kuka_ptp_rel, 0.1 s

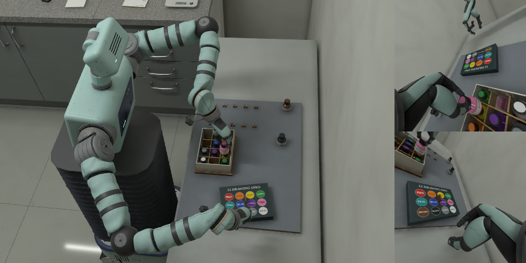R joints 42 65 -19 90 110 -83 -2, 549 -338 118, 0 0 -100, 71 71 0, 15, tips 13 20 104, 13 59 105, 6 36 62. L joints 104 41 -91 115 75 -71 99, 456 -28 134, 0 0 -100, -86 50 0, 8, tips 13 -25 104, 13 -54 105, 5 -38 53. Torso joints 231. Base. Camera 623 -1014 1482, -16 60 -78, 99 15 -9

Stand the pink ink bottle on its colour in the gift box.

R: PTP_REL {A1 0.06, A2 -0.03, A3 -0.05, A4 0.00, A5 -0.04, A6 -0.02, A7 0.06}
R: GRIP(14.8)
L: PTP_REL {A1 0.67, A2 -1.69, A3 0.03, A4 0.69, A5 0.24, A6 -1.59, A7 2.78}
L: GRIP(0.0)
